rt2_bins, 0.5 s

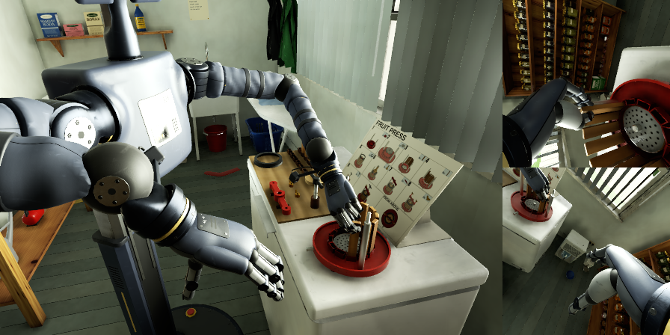R 430 -311 326, 0 0 -100, 87 50 0, 96, tips 15 -12 123, 21 106 124, 4 106 125, -13 107 122, -28 104 102. L 581 108 147, 60 5 -80, -10 100 -1, 5, tips 14 -37 124, 23 -57 125, 6 -57 125, -10 -43 55, -22 -42 51. Base. Camera 579 -576 667, -33 82 -46, 93 35 -5

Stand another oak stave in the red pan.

0 128 128 128 128 128 128 0 128 128 128 128 128 128 128 128 128 128 128 128 128 128 128 128 128 120 128 128 128 255 128 128 128 128 128 128 128 128 128 128 128 128 128 128 128 128 128 128
